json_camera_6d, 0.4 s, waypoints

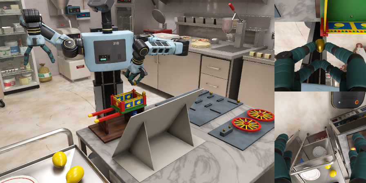R -504 -158 1189, 2 93 37, 96 -12 25, 112, tips 19 -66 131, 19 66 131, -19 66 131, -19 -66 131. L -24 -61 1298, -18 71 68, -82 27 -50, 12, tips 18 14 130, 19 -14 131, -19 -5 128, -19 6 128. Base. Camera 645, -2 -93 -37
{"right": {"position": [-0.504, -0.158, 1.189], "rotation": [-0.277, -0.351, 0.894, 0.961, -0.124, 0.249], "gripper": 0.112, "thumb": [0.019, -0.066, 0.131], "index": [0.019, 0.066, 0.131], "middle": [-0.019, 0.066, 0.131], "ring": [-0.019, -0.066, 0.131]}, "left": {"position": [-0.024, -0.061, 1.298], "rotation": [0.536, 0.654, -0.533, -0.824, 0.268, -0.500], "gripper": 0.012, "thumb": [0.018, 0.014, 0.130], "index": [0.019, -0.014, 0.131], "middle": [-0.019, -0.005, 0.128], "ring": [-0.019, 0.006, 0.128]}, "base": [0.000, 0.000, 0.000]}

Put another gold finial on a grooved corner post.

{"right": {"position": [-0.503, -0.159, 1.189], "rotation": [-0.278, -0.350, 0.895, 0.960, -0.124, 0.249], "gripper": 0.112, "thumb": [0.019, -0.066, 0.131], "index": [0.019, 0.066, 0.131], "middle": [-0.019, 0.066, 0.131], "ring": [-0.019, -0.066, 0.131]}, "left": {"position": [-0.030, -0.046, 1.302], "rotation": [0.535, 0.654, -0.535, -0.823, 0.259, -0.506], "gripper": 0.000, "thumb": [0.018, 0.005, 0.127], "index": [0.019, 0.002, 0.124], "middle": [-0.019, 0.002, 0.124], "ring": [-0.019, -0.001, 0.125]}, "base": [0.000, -0.001, -0.001]}
